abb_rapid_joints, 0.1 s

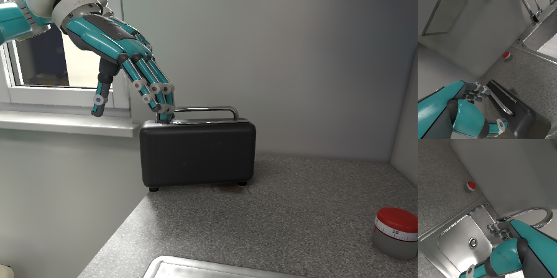R joints 110 12 -97 92 -110 80 -98, 386 32 244, 0 0 -100, 100 0 0, 63, tips 10 -8 81, 14 69 82, 3 70 83, -8 70 80, -19 69 68. L joints 68 115 -46 136 87 -59 43, 259 291 283, 16 -4 -99, -97 -18 -15, 42, tips 10 -8 82, 14 -58 83, 3 -61 83, -8 -61 80, -19 -63 71. Torso joints 481. Camera 515 -217 300, -18 94 -30, 98 19 1
T_ROB_R: MoveAbsJ [109.9,12.1,-96.6,91.6,-109.5,80.4,-97.6], vmax, fine, tool0;
T_ROB_R: g_MoveTo 63.4;
T_ROB_R: Set_thumb [9.8,-7.6,81.3];
T_ROB_R: Set_index [13.9,69.4,82.1];
T_ROB_R: Set_middle [2.6,69.8,82.7];
T_ROB_R: Set_ring [-8.3,70.0,80.3];
T_ROB_R: Set_little [-18.6,68.6,67.6];
T_ROB_L: MoveAbsJ [68.1,115.5,-45.7,135.7,87.0,-59.2,42.9], vmax, fine, tool0;
T_ROB_L: g_MoveTo 41.8;
T_ROB_L: Set_thumb [10.2,-7.8,82.4];
T_ROB_L: Set_index [13.8,-58.3,83.1];
T_ROB_L: Set_middle [2.7,-60.8,82.7];
T_ROB_L: Set_ring [-8.2,-61.3,80.2];
T_ROB_L: Set_little [-18.7,-62.7,70.7];
Set_torso [481.2];

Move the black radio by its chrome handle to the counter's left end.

T_ROB_R: MoveAbsJ [109.9,12.2,-96.6,91.7,-109.5,80.4,-97.6], vmax, fine, tool0;
T_ROB_L: MoveAbsJ [67.7,115.8,-51.8,136.6,75.0,-52.5,55.1], vmax, fine, tool0;
T_ROB_L: g_MoveTo 43.0;
T_ROB_L: Set_thumb [10.2,-1.8,82.4];
T_ROB_L: Set_index [13.8,-60.3,83.1];
T_ROB_L: Set_middle [2.7,-59.8,82.8];
T_ROB_L: Set_ring [-8.2,-61.1,80.2];
T_ROB_L: Set_little [-18.6,-61.9,71.2];
